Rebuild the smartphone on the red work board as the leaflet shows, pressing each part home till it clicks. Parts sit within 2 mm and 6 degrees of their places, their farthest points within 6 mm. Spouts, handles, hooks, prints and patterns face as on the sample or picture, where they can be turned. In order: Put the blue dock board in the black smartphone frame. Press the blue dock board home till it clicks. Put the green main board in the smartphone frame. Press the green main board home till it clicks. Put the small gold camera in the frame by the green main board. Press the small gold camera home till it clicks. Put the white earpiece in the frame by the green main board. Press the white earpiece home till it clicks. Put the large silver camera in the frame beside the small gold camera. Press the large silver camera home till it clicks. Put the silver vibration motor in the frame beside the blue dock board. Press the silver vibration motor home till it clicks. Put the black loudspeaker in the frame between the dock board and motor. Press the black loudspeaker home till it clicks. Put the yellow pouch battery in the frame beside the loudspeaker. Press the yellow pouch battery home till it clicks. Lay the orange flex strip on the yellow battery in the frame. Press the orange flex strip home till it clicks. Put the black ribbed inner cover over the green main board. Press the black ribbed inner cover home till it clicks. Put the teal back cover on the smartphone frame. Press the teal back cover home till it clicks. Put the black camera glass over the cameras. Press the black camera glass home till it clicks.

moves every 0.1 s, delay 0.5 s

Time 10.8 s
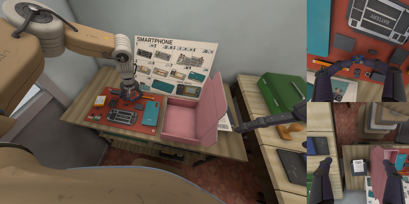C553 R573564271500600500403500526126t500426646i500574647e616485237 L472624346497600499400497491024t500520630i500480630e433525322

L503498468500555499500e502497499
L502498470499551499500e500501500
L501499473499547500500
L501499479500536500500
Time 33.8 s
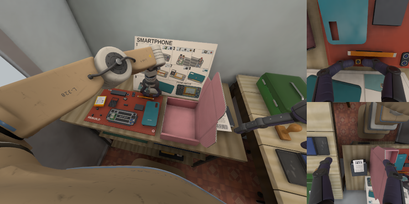C553 R573565271500600500403500526126t500426646i500574647e616485237 L498632359500600500401500514018t500517630i500483631e472545311

Lt500496500i500505500
Lt500501499i500501499
Lt500500498i500504497
Lt500499498i500505497
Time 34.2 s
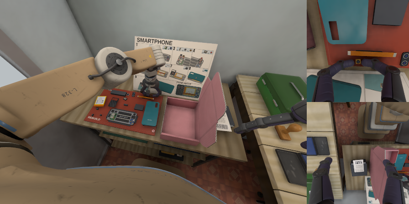C553 R573565271500600500403500526126t500426646i500574647e616485238 L498632359500600500401500514013t500515630i500485631e472545311

Lt500497499
L498496497
L498492497
L498489498t500497498i500504498
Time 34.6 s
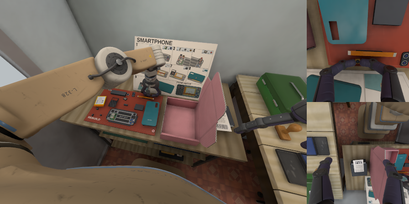C553 R573565271500600500403500526126t500426646i500574647e616485238 L498632359500600500401500514008t500512630i500488631e472545311

L498486498t500496498i500505498
L494488495i500506497
L487491492t500495498i500507497
L476495485499501500500t500495497i500508496
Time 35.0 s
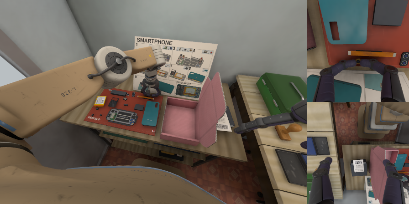C553 R573565271500600500403500526126t500426646i500574647e616485237 L498631359500600500401500514007t500512630i500489630e472545311

L465496479500502500500
L457496475501503499500e429486519
L451497470500503499500e433486510
L447499465499503500500e437491503
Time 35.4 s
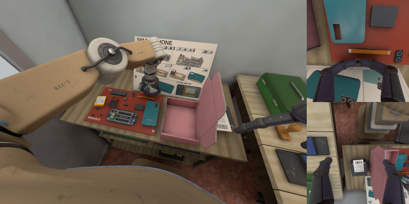C553 R573565271500600500403500526126t500426646i500574647e616485237 L497627358500600500401500514007t500512630i500489630e469541313

L446500465498503501500e441499496
L447500467498503501500e445500491
L449500469e450498488
L458500473499502500500
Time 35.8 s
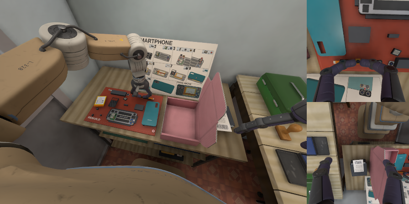C553 R573565271500600500403500526126t500426646i500574647e617485237 L482626350500600501401500517006t500512630i500489630e444536322

L472501481
L485500489
L493499495
L498499498499500501500
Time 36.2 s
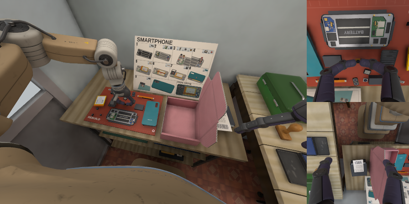C553 R573564271500600500403500526126t500426646i500574647e617486237 L460625337500600501402500521006t500512630i500489630e417533321

hold
hold
hold
hold
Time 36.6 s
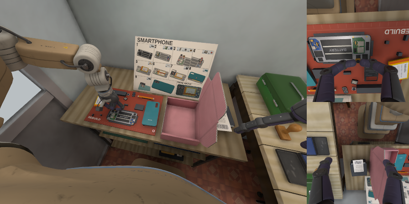C553 R573565272500600500403500526126t500426646i500574647e617485238 L450626331501600501402501522006t500512630i500489630e404533317

L502498499
hold
hold
L500499499
hold
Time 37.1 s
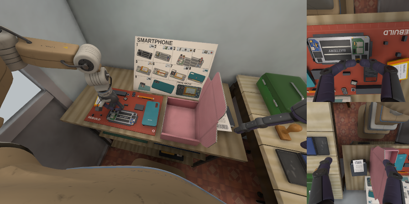C553 R573565271500600500403500526126t500426646i500574647e617485238 L449626331500600500402500522006t500512630i500489630e404533317

L500500499
L500503499
L499508499
L499509499
L500508499
hold
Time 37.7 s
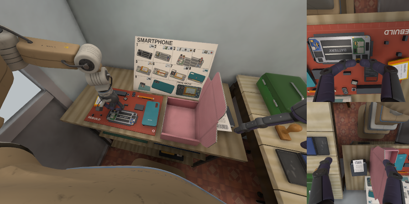C553 R573565271500600500403500526126t500426646i500574647e617485238 L450626331500600500402500522006t500512630i500489630e404533317

L500500499
hold
L500499499
Li500506497
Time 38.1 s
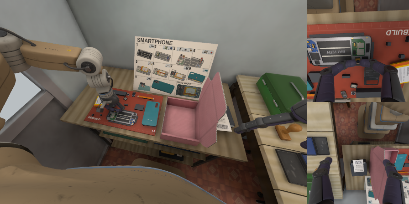C553 R573565271500600500403500526126t500426646i500574647e617485238 L449629331500600500402500522006t500512630i500489630e404535317

Lt500498499i500503499
Lt500501500i500499500
Lt500503500i500497500
Lt500504500
Lt500503500i500497500
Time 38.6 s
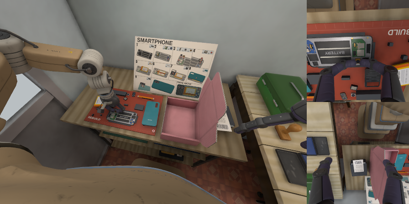C553 R573565272500600500403500526126t500426646i500574647e617485238 L449631331500600500402500522006t500512630i500489630e405535317

hold
hold
hold
L500496499
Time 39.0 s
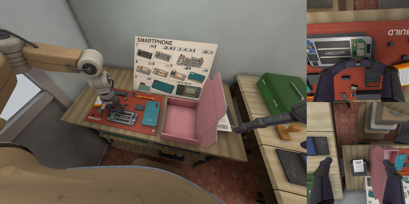C553 R573565272500600500403500526126t500426646i500574647e617485238 L449631331500600500402500522010t500513630i500488630e405536317

L500494499
L500495499
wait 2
Lt500494500i500504500
Li500505500
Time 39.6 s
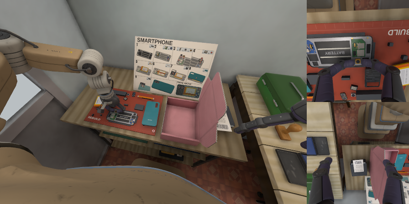C553 R573565271500600500403500526126t500426646i500574647e617485238 L449630331500600500402500522014t500516630i500485630e405535317

hold
Lt500496500i500505500
Li500505500
Lt500497500i500505500
L500499499t500499500i500502500
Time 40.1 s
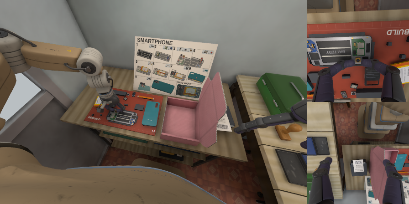C553 R573565271500600500403500526126t500426646i500574647e617485238 L449629331500600500402500522012t500514630i500486630e404535317

L500501499t500498499i500504498
L500503499
L500506499t500497498i500505497
L500509499t500494496i500510494
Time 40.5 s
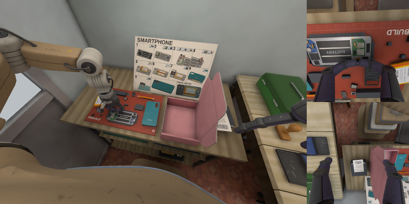C553 R573565271500600500403500526126t500426646i500574647e617485238 L449629331500600500402500522000t500508630i500492631e404535317

L500511499t500491495i500514492
L499512499
L499512499
hold
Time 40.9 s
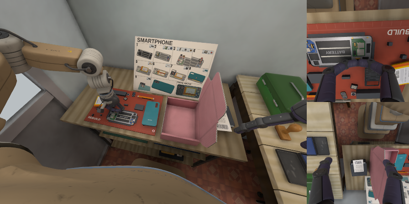C553 R573565272500600500403500526126t500426646i500574647e617485238 L450630331500600500402500522000t500507629i500494630e404535317

hold
L499506498t500493499i500512496
L499500498t500498501i500505499
L499494498t500505503i500495502
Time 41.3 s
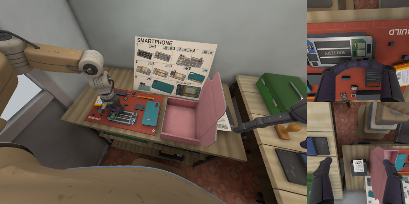C553 R573565272500600500403500526126t500426646i500574647e617486239 L450631332500600500402500522000t500507626i500494627e405536318

L499488499500499500500t500509503i500491503
L497486504500495500500i500491502
L494488511500488500500
L490493522500477500500t500501500
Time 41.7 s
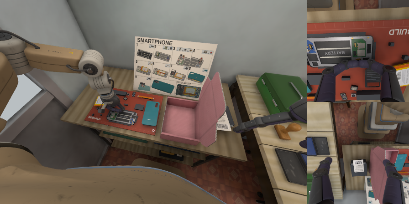C553 R574565272500600500403500526126t500426646i500574647e617486239 L450631331500600500403500522000t500507627i500494628e405536318

L485497533500467500500
L481499540500460500500e505500502
L481499542501457500500
L481498543501456500500
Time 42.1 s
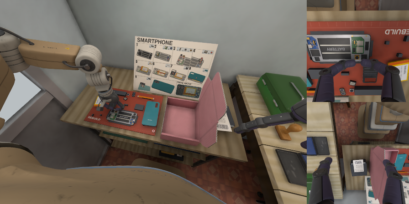C553 R573565271500600500403500526126t500426646i500574647e617485238 L449627332500600500401500517012t500515630i500487630e404534317

L481498542501457500500e520503507
L481498540501459500500e527501511
L483498537501462501500
L488498527501472501500
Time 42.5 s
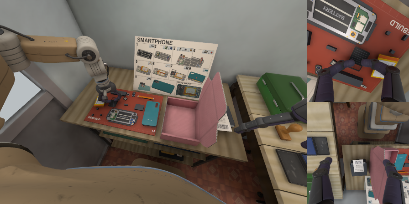C553 R573564271500600500403500526126t500426646i500574647e617485237 L442626347500600499406500466014t500515630i500485630e404534317

L493498516501483501500
L496498507501492500500
hold
hold
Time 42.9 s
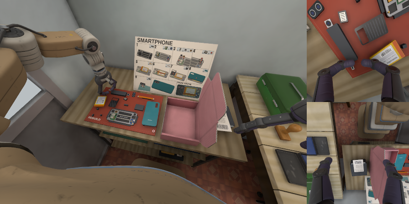C553 R573565271500600500403500526126t500426646i500574647e617486238 L434626366501600499444500417014t500515630i500485630e412535320

hold
hold
hold
hold
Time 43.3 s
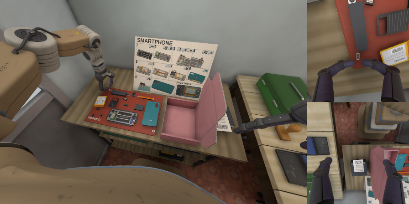C553 R573565271500600500403500526126t500426646i500574647e617485237 L431626372501600500464500407014t500515630i500485630e422538322

L501498497
hold
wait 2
L501503498500502500500
L501508498500504500500
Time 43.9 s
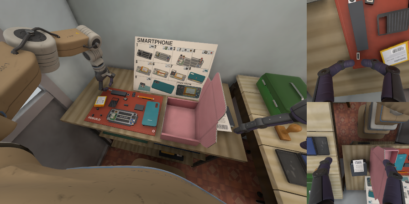C553 R573565271500600500403500526126t500426646i500574647e617485238 L432626372500600500463500407014t500515630i500485630e421538322

L501510498
L501511497
L500509497
L500506498
hold
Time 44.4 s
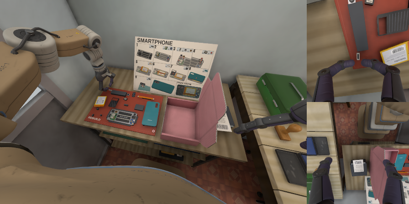C553 R573565271500600500403500526126t500426646i500574647e617485238 L432627372500600500462500407014t500515630i500485630e422538322

hold
hold
Lt500494500i500505500
hold
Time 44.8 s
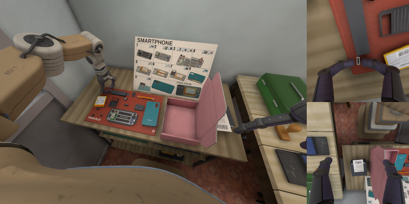C553 R573565271500600500403500526126t500426646i500574647e617485238 L432632372500600500460500408014t500515630i500485630e423541322

hold
Lt500497500i500505500
Lt500501500i500501500
Lt500500499i500503498
Lt500498498i500504497
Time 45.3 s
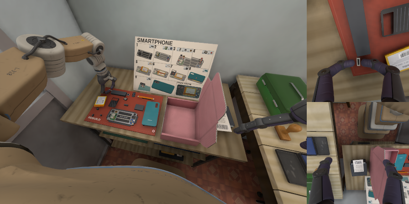C553 R573565271500600500403500526126t500426646i500574647e617485238 L432632372500600500460500408012t500514630i500486630e424542322

Lt500497498i500505497
L500497497
L500493497
L500489498
L500487498t500497499i500505498
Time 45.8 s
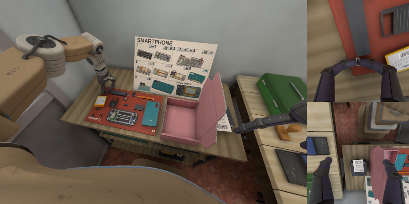C553 R573565271500600500403500526126t500426646i500574647e617485238 L432632372500600500460500408004t500511630i500490631e424542322

L500487494500503500500t500496498i500506497
L502490488500508500500i500507497
L504493477500517500500t500495497
L507496465500528500500
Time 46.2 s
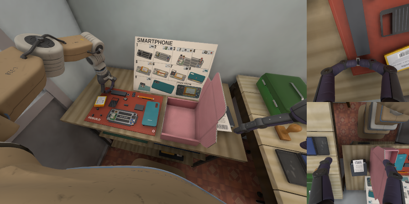C553 R573565271500600500403500526126t500426646i500574647e617485238 L432631372500600500460500408003t500510629i500491630e423541322

L509498455500536500500i500508496e466490489
L512499449500541500500e471491489
L512499446499543500500e477493491
L512498447499544500500
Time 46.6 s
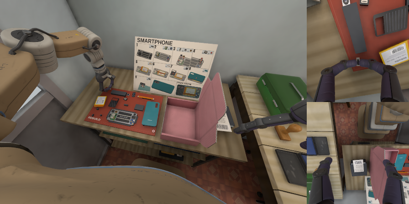C553 R573565271500600500403500526126t500426646i500574647e617485237 L432627370500600500455500411003t500510630i500491630e418538321

L511499449499543500500
L511500451499540500500
L509499460499532500500
L506499472499523500500
